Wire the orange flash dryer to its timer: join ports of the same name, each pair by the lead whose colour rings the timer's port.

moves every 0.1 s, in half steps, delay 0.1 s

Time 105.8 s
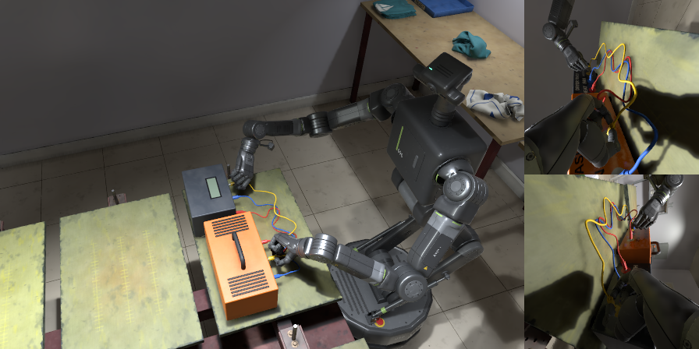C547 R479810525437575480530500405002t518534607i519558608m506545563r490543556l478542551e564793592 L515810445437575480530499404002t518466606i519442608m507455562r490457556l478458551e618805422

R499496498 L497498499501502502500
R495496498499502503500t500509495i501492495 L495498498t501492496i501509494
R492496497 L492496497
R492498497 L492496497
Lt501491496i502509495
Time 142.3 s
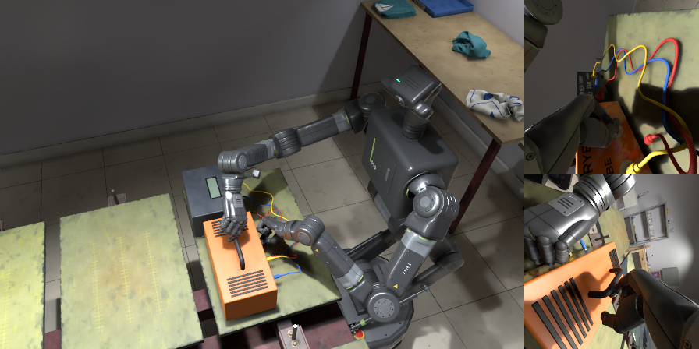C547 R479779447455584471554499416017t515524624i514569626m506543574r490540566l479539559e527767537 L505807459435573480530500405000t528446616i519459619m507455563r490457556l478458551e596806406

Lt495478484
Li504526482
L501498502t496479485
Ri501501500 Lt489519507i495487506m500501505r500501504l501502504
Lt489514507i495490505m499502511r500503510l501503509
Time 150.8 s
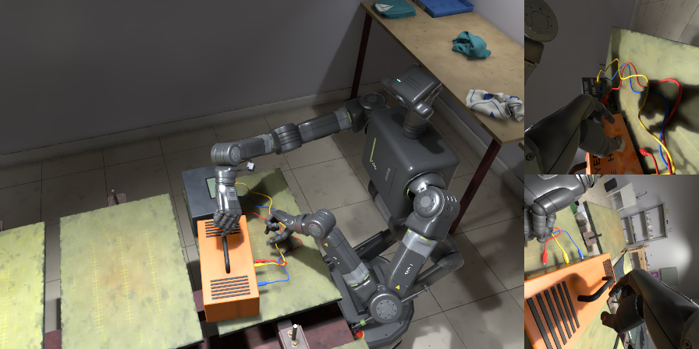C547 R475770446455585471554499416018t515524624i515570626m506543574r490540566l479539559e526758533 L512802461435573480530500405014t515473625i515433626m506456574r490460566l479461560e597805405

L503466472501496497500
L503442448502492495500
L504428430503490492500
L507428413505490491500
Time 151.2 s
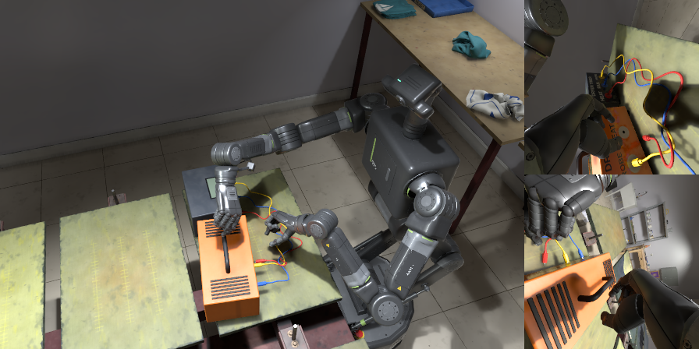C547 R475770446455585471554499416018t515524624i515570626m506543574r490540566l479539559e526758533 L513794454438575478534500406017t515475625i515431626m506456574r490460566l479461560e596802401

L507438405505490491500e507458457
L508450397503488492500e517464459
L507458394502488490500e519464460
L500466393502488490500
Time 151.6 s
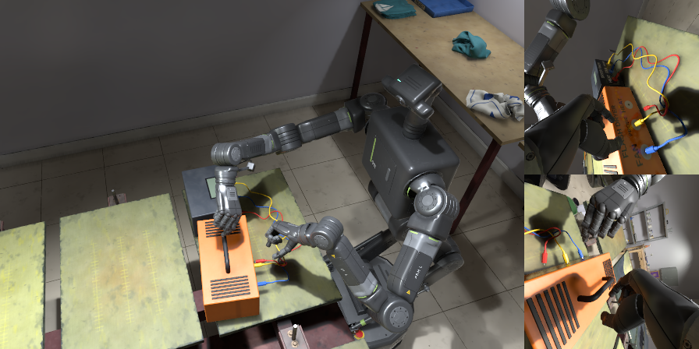C547 R475770446455584471554499416017t515524624i515570626m506543574r490540566l479539559e526758533 L514782433444579476541501409017t515475625i515431626m506456574r490460566l479461560e597793392

L488470400503490492500
L456482417502492495500
L425494435500494496500
R502498504 L403502450501496497500
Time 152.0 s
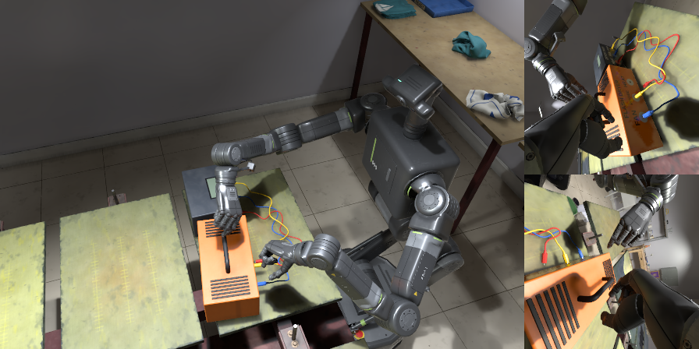C547 R475770446455584471554500416017t515524624i515570626m506543574r490540566l479539559e526758533 L509778414450583475546501411017t515475625i515431626m506456574r490460566l479461560e598786387

L396504455499496498500
L394506456
L392506455500498500500
L392508455500496500500
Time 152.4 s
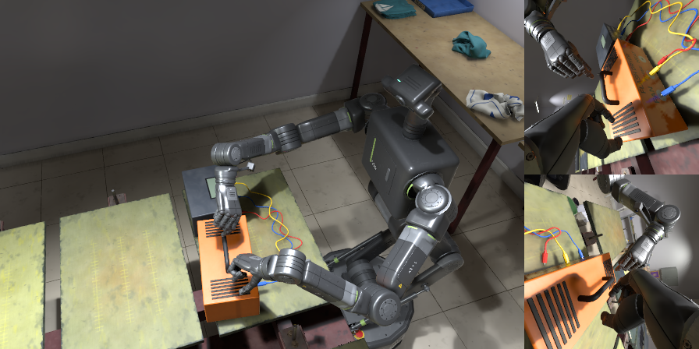C547 R475770446455584471554499416017t515524624i515570626m506543574r490540566l479539559e526758533 L485780402453584474548500412017t515475625i515431626m506456574r490460566l479461560e581778393

L392508456
L404512462498498501500
L421520470498498501500
L453534484
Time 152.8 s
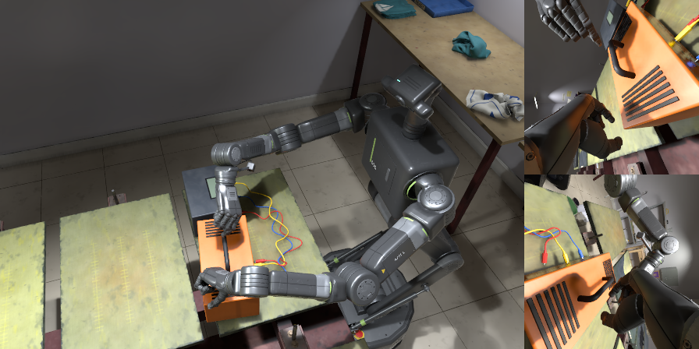C547 R475770446455585471554499416017t515524624i515570626m506543574r490540566l479539559e526758533 L465783394454585474550501413017t515475625i515431626m506456574r490460566l479461560e567764402

L482544495
L498544501
L503530503
L507514506
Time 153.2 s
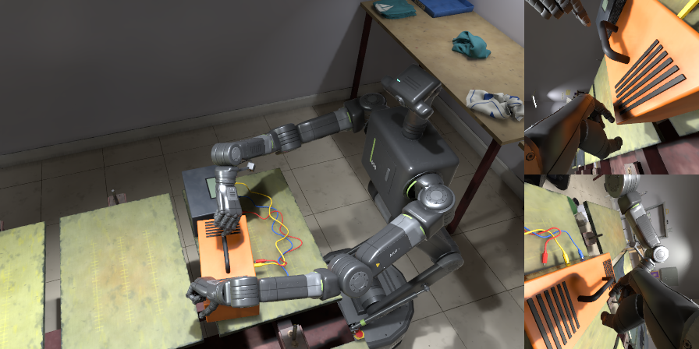C547 R475770446455585471554499416017t515524624i515570626m506543574r490540566l479539559e526758533 L462791392454585474550500414017t515475625i515431626m506456574r490460566l479461560e566765404

L514504507
L520500506499500498500
L525502506
L528502503
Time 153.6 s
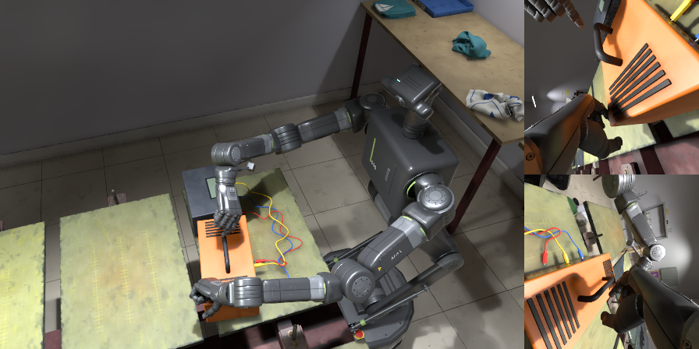C547 R475770446455585471554499416017t515524624i515570626m506543574r490540566l479539559e526758533 L465792393454584473551500414018t515475625i514428626m506456574r490460566l479461560e569769402

L531504506
L529504506i501505499
Li502509499
Li502511498
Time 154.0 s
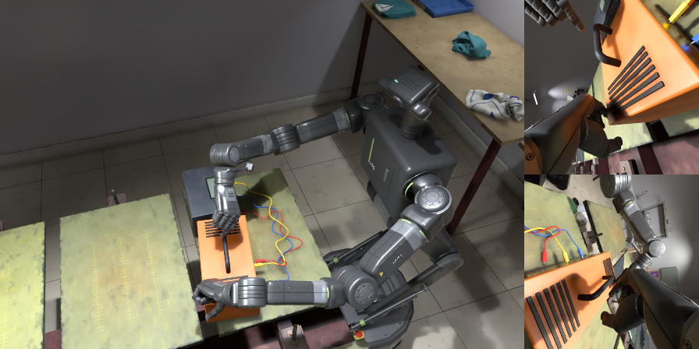C547 R474770446456585471554499416017t515524624i515570626m506543574r490540566l479539559e526759533 L466792392454585472552501415021t515475624i513423626m506456574r490460566l479461560e571772400

Li503512498
Li503513498
L506498508i503513498
L488488508i503513499
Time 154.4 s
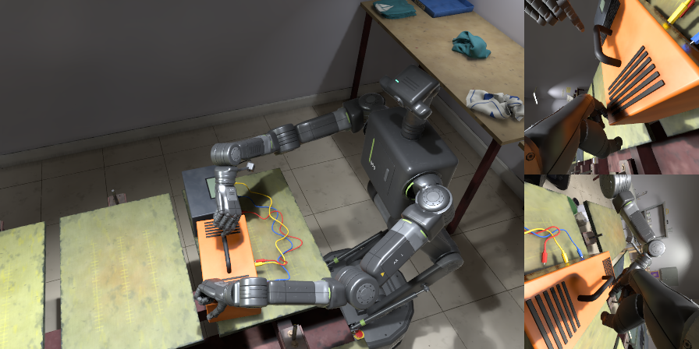C547 R474770446455585471554499416017t515524624i515570626m506543574r490540566l479539559e526759534 L467792392454585472553501415019t515476624i514427625m506457574r490460566l479461560e572773400

L476472506i503512499
L475454503
L478454501i499497501
L489472500i498492502
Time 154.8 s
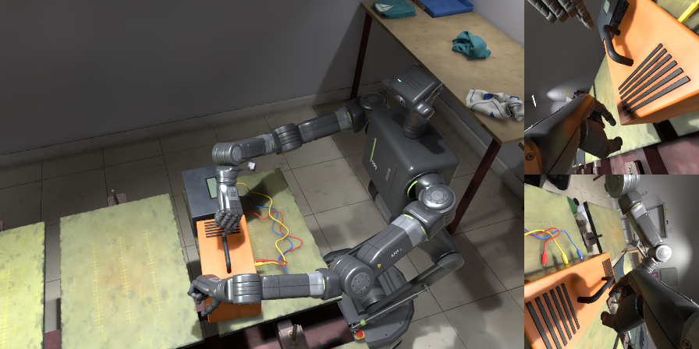C547 R475770446455584471554500416017t515524624i515570626m506543574r490540566l479539559e526759533 L463786393454585473551500414013t515476625i517439624m506457574r490460566l479461560e566765404

Li498492501
L503496503
hold
L503498503i500499500
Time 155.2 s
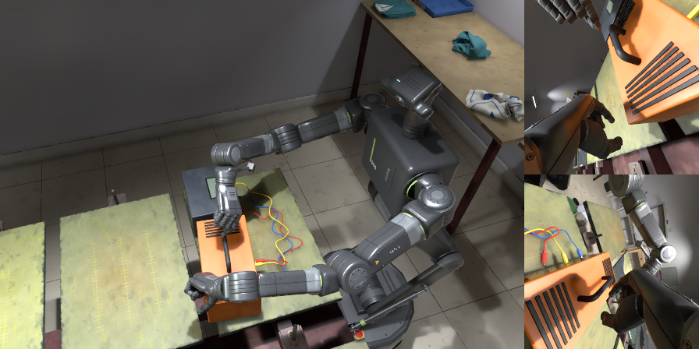C547 R475770446455585471554499416017t515524624i515570626m506543574r490540566l479539559e526758533 L462784393454585473550500414017t515475625i515431625m506456574r490460566l479461560e564761405

L508512503501498502500
L512530503501496502500
L512538503
L511532504
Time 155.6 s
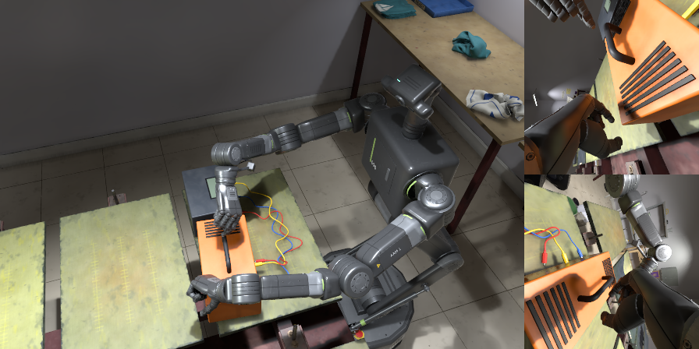C547 R475770446455585471554499416017t515524624i515570626m506543574r490540566l479539559e526758533 L463789392454585473552500414017t515475624i515431625m506456574r490460566l479461560e566765404

L513518505
L520508506
L525502506
L527504507
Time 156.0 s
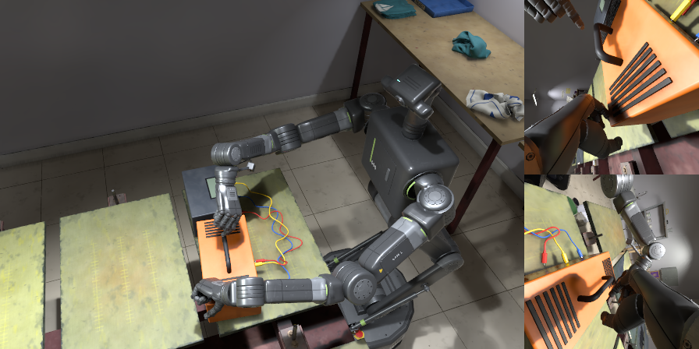C547 R475770446455585471554499416017t515524624i515570626m506543574r490540566l479539559e526758533 L466792393454584473552501415017t515475624i515430625m506456574r490460566l479461560e569770402

L530506508
L535506510i501504500
L541506512i502507500
L545506512i502510499
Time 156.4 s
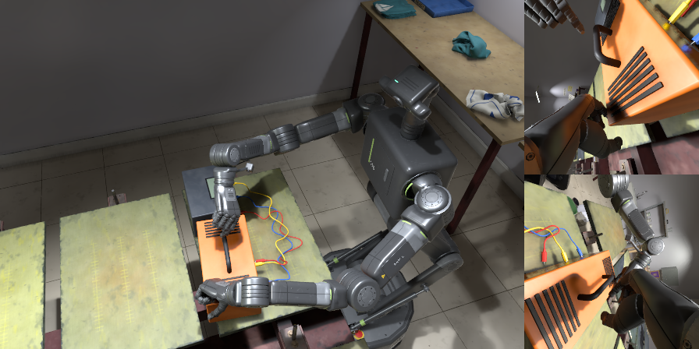C547 R474771446456585471554499416017t515524624i515570626m506543574r490540566l479539559e526759533 L468792392454584472554502416021t515476624i513422626m506456574r490460566l479461560e573774399

L542506514i503514499
Li503517498
Li504520498
Li504521497
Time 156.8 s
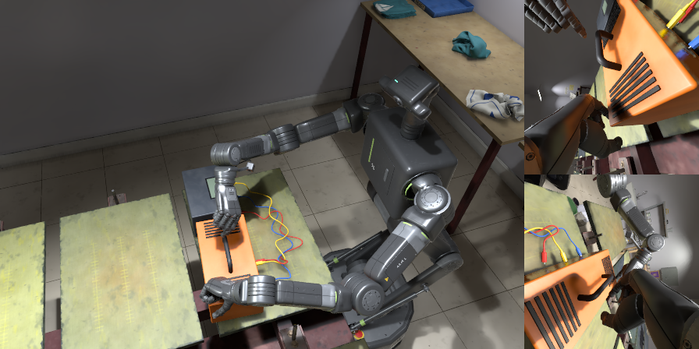C547 R474770446455585471554499416017t515524624i515570626m506543574r490540566l479539559e526759534 L471791393453584472555503417022t515476624i513420626m506457574r490460566l479461560e576777398

Li504523497
L516518510i505524496
L504518509i505524496
L492516506i505523495
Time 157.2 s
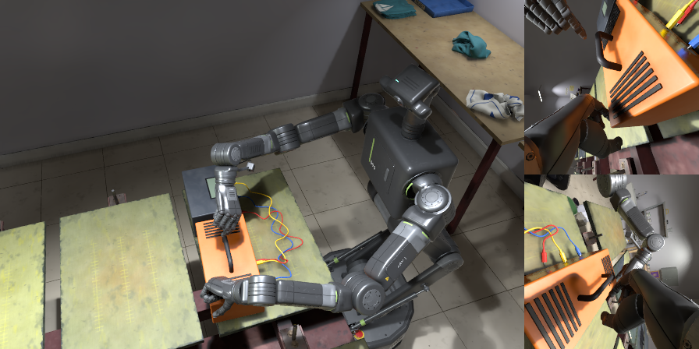C547 R475770446455585471554499416017t515524624i515570626m506543574r490540566l479539559e526759533 L471791394453584473554503416018t515476624i514428626m506457574r490460566l479461560e575776398

L483514501i504520495
L479510496
L477498493
L478476495i501503499
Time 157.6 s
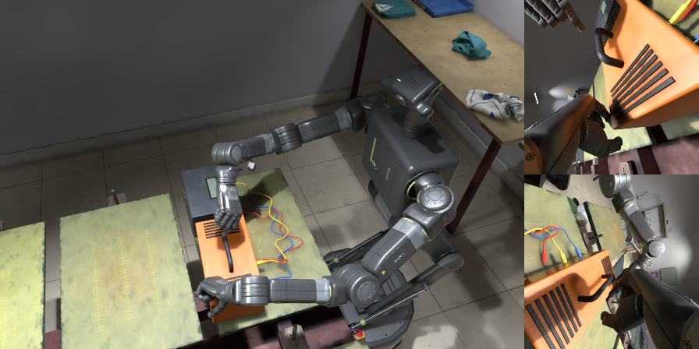C547 R475770446455585471554499416017t515524624i515570626m506543574r490540566l479539559e526758533 L467792393455585473552501415009t515475625i518447621m506457574r490460566l479461560e570771402

L481454497i499492503
L488452503i497485504
L495468504i497486504
Li498491502
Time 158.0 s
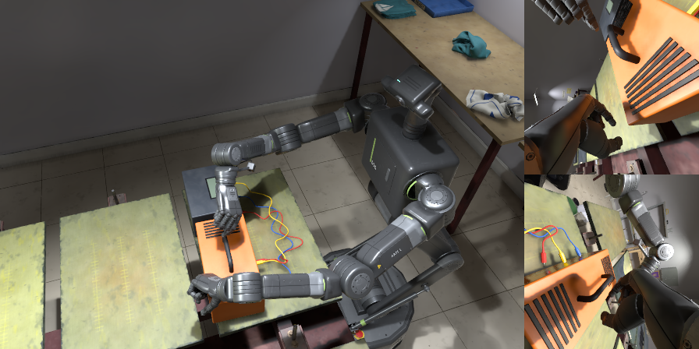C547 R475770446455584471554499416017t515524624i515570626m506543574r490540566l479539559e526758533 L463784393454585473552501414015t515475625i516435625m506456574r490460566l479461560e566764403

hold
hold
L516492506t500497500i500502500
L534484513t500494499i500505499
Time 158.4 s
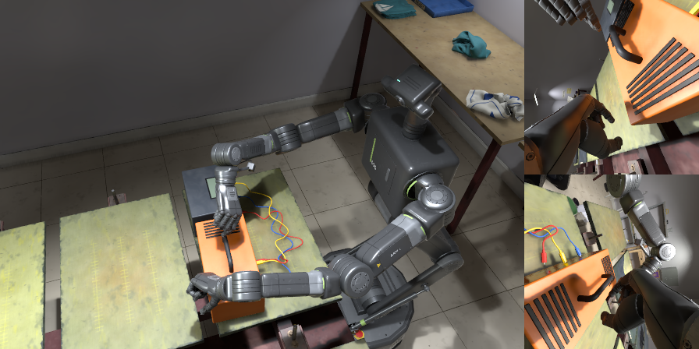C547 R475770446455585471554499416017t515524624i515570626m506543574r490540566l479539559e526758533 L463784392454585473552500414017t515476624i515431626m506456574r490460566l479461560e566764403

L564478524499502498500t501485496i502514496m500500498r500500498l500500498
L584476535499506498500t500497499i500503499m500500501r499500500l500500499
L596482547498510495500t501491498i501509498m500500498r500500498l500500498
L595490556499514492500t500506502i499494502m500500501r500500501l500500501
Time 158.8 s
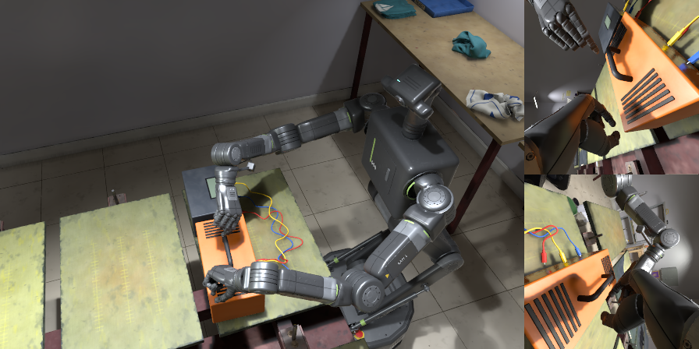C547 R475770446455585471554499416017t515524624i515570626m506543574r490540566l479539559e526758533 L476780397454585473550499413003t515466622i516440624m506457574r490460565l479461559e574772397

L593494561499516492500t500498500i500502500m500500499r500499500l500499500
L591494560499518492500t499506502i499493502m500500502r500500502l500500501
L595494560498518490500r500500501
L593494561498518490500
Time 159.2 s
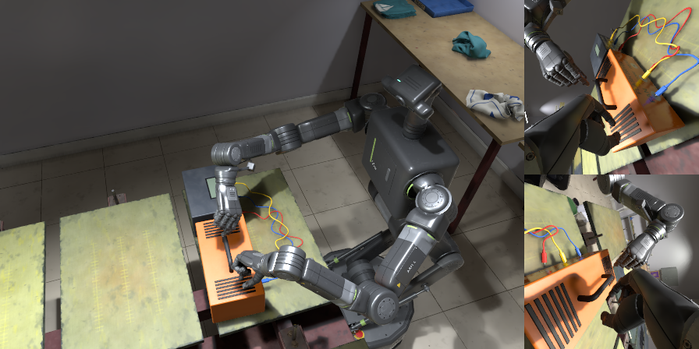C547 R475770446455585471554499416017t515524624i515570626m506543574r490540566l479539559e526758533 L498779410456587477538495408008t515469624i515436625m507457574r490460566l479461559e586780391

L592496562498518490500
L584498563498520490500
L560504565497524488500
L537512573498528486500
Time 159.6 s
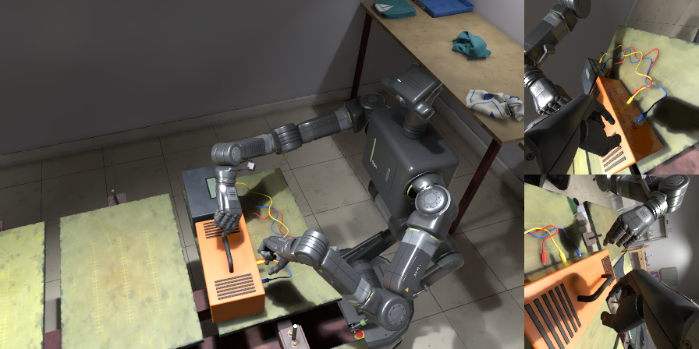C547 R475770446455585471554499416017t515524624i515570626m506543574r490540566l479539559e526758533 L513779421458588480527491404010t515470624i515435626m507456575r490460566l479461559e591783389

L516516578497532484500
L507522578495532485500
L499534575495532485500e463496525
L495546571496528486500e473492517
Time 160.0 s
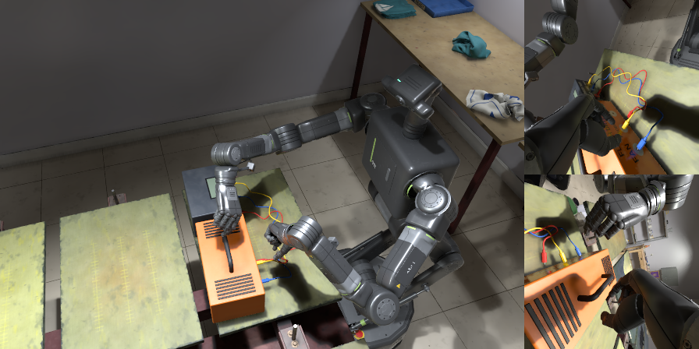C547 R475770446455585471554499416017t515524624i515570626m506543574r490540566l479539559e526758533 L517784436463592485504486401010t515470624i515435626m507456575r490460566l479461559e586783393

L488564560498522490500e480504520
L484574551497518493500
L485566540498514495500
L489542529499508498500
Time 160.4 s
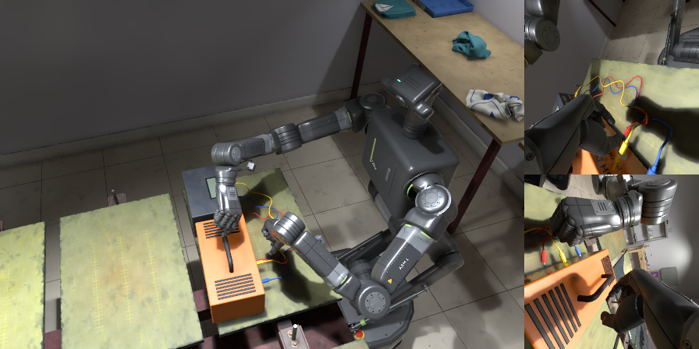C547 R475770446455584471554499416017t515524624i515570626m506543574r490540566l479539559e526758533 L514799448469594488487484402010t515470624i515435626m507456575r490460566l479461559e580785399

L496520515
hold
L501498502500500500500
hold
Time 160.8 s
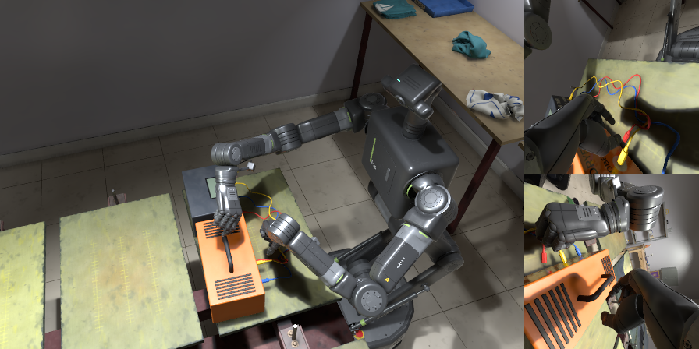C547 R475770446455584471554499416017t515524624i515570626m506543574r490540566l479539559e526758533 L513802450469594489486484402010t515470624i515435626m507456575r490460566l479461559e580787400

hold
L498506505494500501500
L493514508486498502500
L486528513475496503500
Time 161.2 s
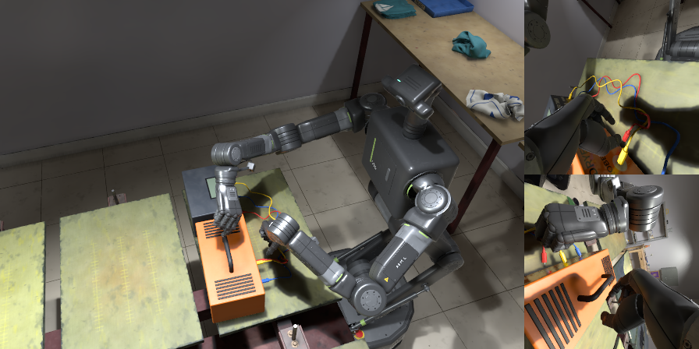C547 R475770446455585471554499416017t515524624i515570626m506543574r490540566l479539559e526758533 L512803450469594486486481403010t515470624i515435626m507456575r490460566l479461559e580786400

L482536515469494505500
L486540508469496505500
L496538500477498504500
L504532494487498501500
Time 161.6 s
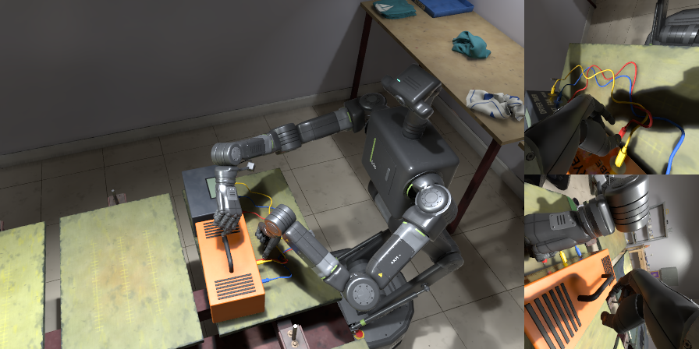C547 R475770447455585471554499416017t515524624i515570626m506543574r490540566l479539559e526758533 L509811451467588466489461409010t515470624i515435626m507456575r490460566l479461559e576786404

L509526491495498502500
L509516491
L506510495
Lt501501500
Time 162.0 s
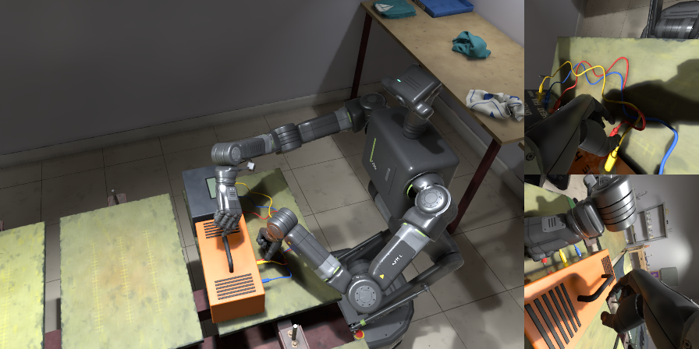C547 R475770446455584471554499416017t515524624i515570626m506543574r490540566l479539559e526758533 L510815449466587464491458410010t514471624i515435626m507456575r490460566l479461559e578788403

hold
hold
Lt503500500
hold
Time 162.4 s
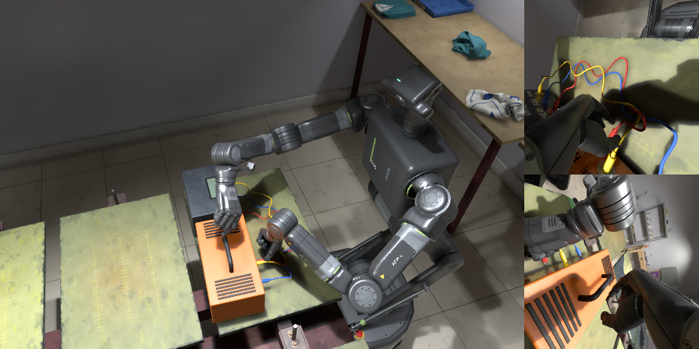C547 R475770447455584471554499416017t515524624i515570626m506543574r490540566l479539559e526758533 L510816449466587463491458410011t514471624i515435626m507456575r490460566l479461559e579788403

hold
L502502499t501495500i500506500
L504502498500500500500
L504502498i501506500
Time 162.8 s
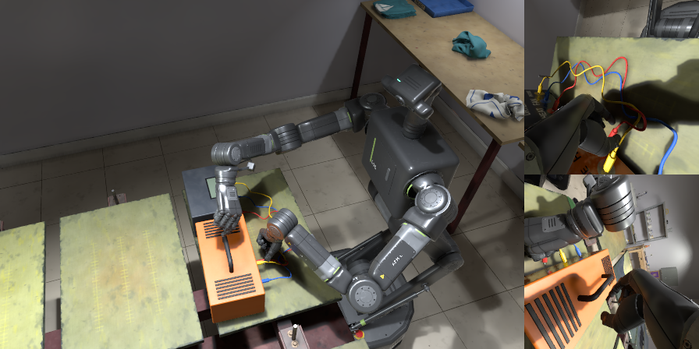C547 R475770447455584471554499416017t515524624i515570626m506543574r490540566l479539559e526758533 L510816449466587463490458410008t514470624i515437626m507456575r490460566l479461559e579788403

Lt501495500i501506500
Lt501496500
Lt501496500
L501498502t501497499i501505498m500500499
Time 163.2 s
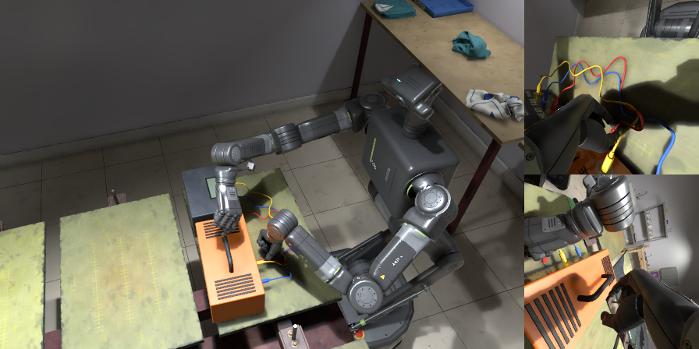C547 R475770446455585471554499416017t515524624i515570626m506543574r490540566l479539559e526758533 L510816448466587463490458410000t514464624i516444626m506457575r490460566l479461559e579788403

Lt501492498i501510497m500500497r500500498l500500498
Lt501493498i501509497r500500497l501500497
Lm500500497
Lm500500497r500500497l501499497
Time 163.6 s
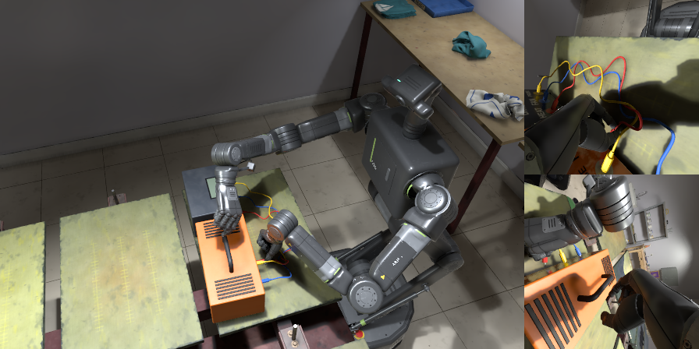C547 R475770446455584471554499416017t515524624i515570626m506543574r490540566l479539559e526758533 L510816448466587463490458410000t515463624i516446626m507456572r490460564l479461557e579788403

L502494504501498502500t501495499i501505499m500500497r500500497
L501486508504496505500t501496499m500500497
L501480513511492510500r500499498l500499499
L499476518518488516500
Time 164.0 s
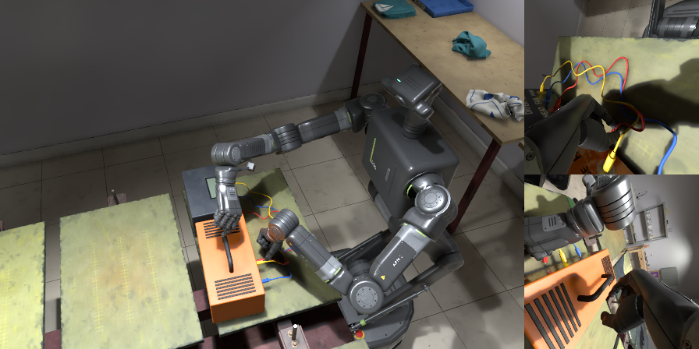C547 R475770446455585471554499416017t515524624i515570626m506543574r490540566l479539559e526758533 L510814450464587466495461408000t515464625i517446626m507456568r490460561l479460555e580789402

L501478522522486521500t500496499i500504499m500500501r499499500l500500501
L500482524524484524500r499500502
L499486522524482524500t500497499i500503499m500500502l500501502
L499488522524482524500m500500502r500500502l500501502
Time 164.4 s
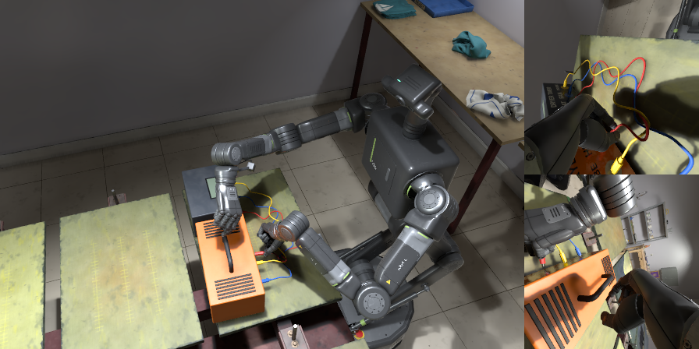C547 R475770446455585471554499416017t515524624i515570626m506543574r490540566l479539559e526758533 L510811454456586474508475403000t515464625i516446626m507456569r490459561l479460555e585792401

L499488522524484524500m500500502
L499488522524484524500m500500502r500500502
L497490519520486520500l501500501
L497492512514490511500
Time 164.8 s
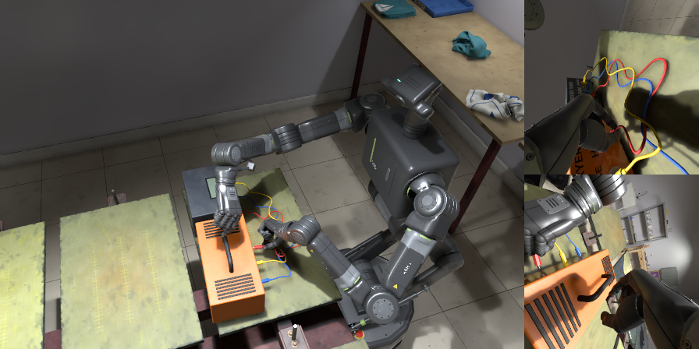C547 R475770446455585471554499416017t515524624i515570626m506543574r490540566l479539559e526758533 L509809458444581483523496403000t514464625i516446626m507456572r490460564l479461557e594800401

L496496506507496506500m500500501
L497498503
hold
hold
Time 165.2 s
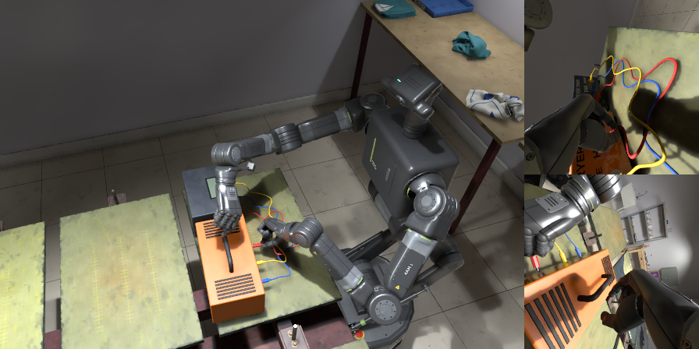C547 R475770446455585471554499416017t515524624i515570626m506543574r490540566l479539559e526758533 L508809459442580485525500403000t514464624i516446626m507457572r490459564l479460558e595801401

L502496505498492501500
L501494508498484501500
L499496507498486501500
L495496504
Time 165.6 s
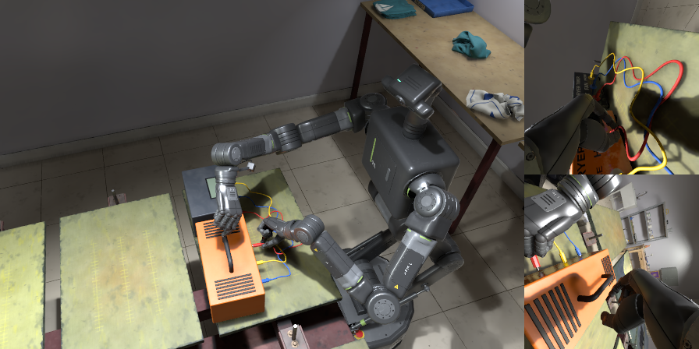C547 R475770446455584471554499416017t515524624i515570626m506543574r490540566l479539559e526758533 L508808459443580481532500405000t514464624i516446626m507457572r490459564l479460558e594802402

L494498501
L493498499
L493498499
L493498499
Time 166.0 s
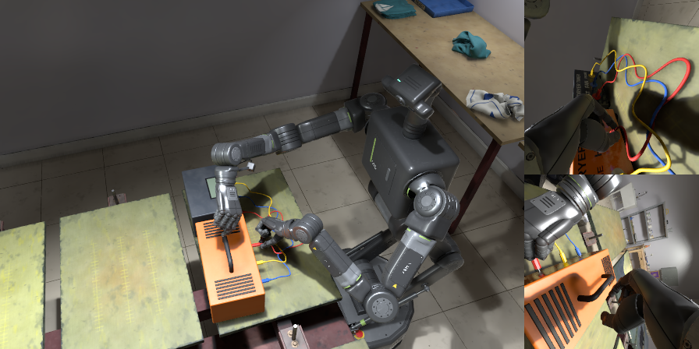C547 R475770446455585471554499416017t515524624i515570626m506543574r490540566l479539559e526758533 L506808459443580480533499405000t515464625i516446626m507457572r490459564l479460558e593802403

L492496497500504500500
L491496495501510502500
L490496493
hold
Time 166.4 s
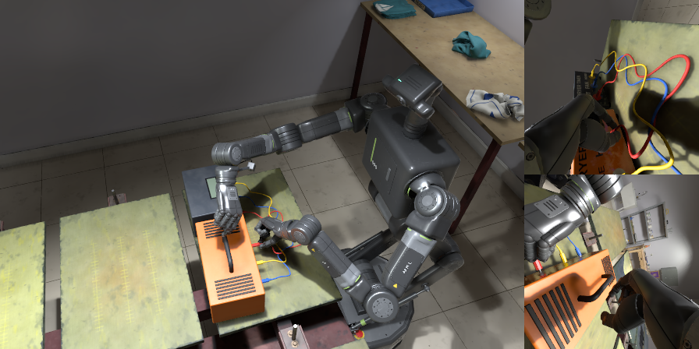C547 R475770447455584471554499416017t515524624i515570626m506543574r490540566l479539559e526758533 L506808459442580483529500404000t516465625i516447626m507457572r490459564l479460558e593801403

hold
hold
L492496497500504500500
L489496494500506500500
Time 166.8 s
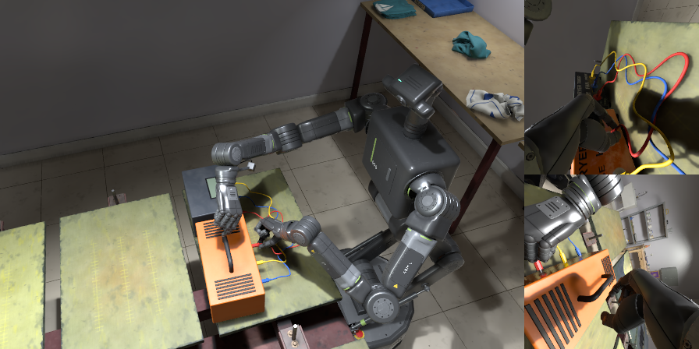C547 R475770446455584471554499416017t515524624i515570626m506543574r490540566l479539559e526758533 L505808459442580484527500404000t516465625i516447626m507457572r490459564l479460558e593801402

L485496491498504501500
L482496490
L482498490
L481498491
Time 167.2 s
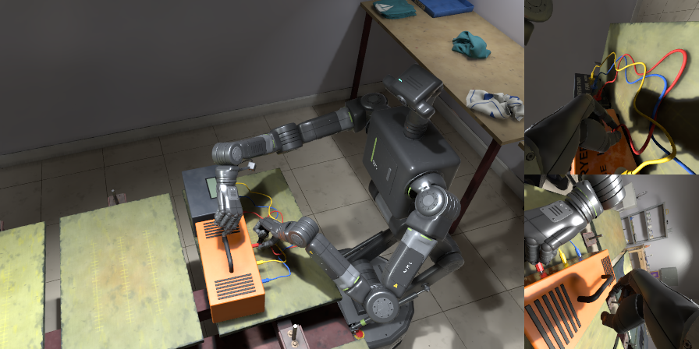C547 R475770447455584471554499416017t515524624i515570626m506543574r490540566l479539559e526758533 L505807458442580485525500403000t517465625i517447626m507457572r490459564l479460558e592800402

hold
L482498489
hold
hold
